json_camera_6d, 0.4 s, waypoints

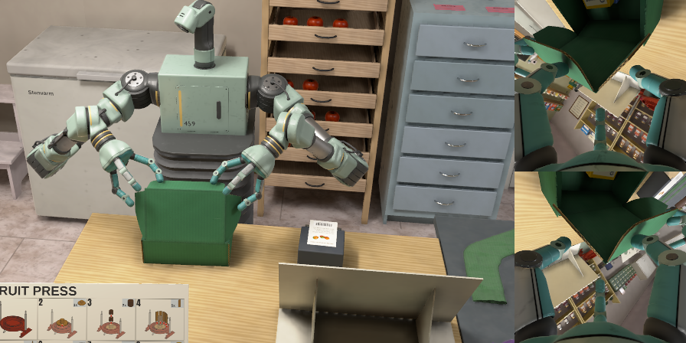R -301 46 1721, 63 76 -14, 64 -62 -46, 96, tips 0 -55 147, 51 27 146, -48 28 146. L -75 54 1716, -69 71 -10, 62 66 43, 97, tips 0 56 146, 53 -27 146, -48 -27 147. Base. Camera 1938, 2 -86 -51
{"right": {"position": [-0.301, 0.046, 1.721], "rotation": [0.435, -0.197, 0.879, 0.641, -0.618, -0.455], "gripper": 0.096, "thumb": [0.000, -0.055, 0.147], "index": [0.051, 0.027, 0.146], "middle": [-0.048, 0.028, 0.146]}, "left": {"position": [-0.075, 0.054, 1.716], "rotation": [-0.374, -0.231, 0.898, 0.618, 0.660, 0.427], "gripper": 0.097, "thumb": [0.000, 0.056, 0.146], "index": [0.053, -0.027, 0.146], "middle": [-0.048, -0.027, 0.147]}, "base": [0.000, 0.000, 0.000]}

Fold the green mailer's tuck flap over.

{"right": {"position": [-0.306, 0.046, 1.692], "rotation": [0.497, -0.472, 0.728, 0.494, -0.536, -0.685], "gripper": 0.097, "thumb": [0.000, -0.056, 0.147], "index": [0.050, 0.028, 0.146], "middle": [-0.048, 0.027, 0.146]}, "left": {"position": [-0.071, 0.056, 1.687], "rotation": [-0.424, -0.506, 0.751, 0.491, 0.568, 0.660], "gripper": 0.097, "thumb": [0.000, 0.056, 0.146], "index": [0.051, -0.026, 0.147], "middle": [-0.049, -0.028, 0.147]}, "base": [0.000, 0.000, 0.000]}
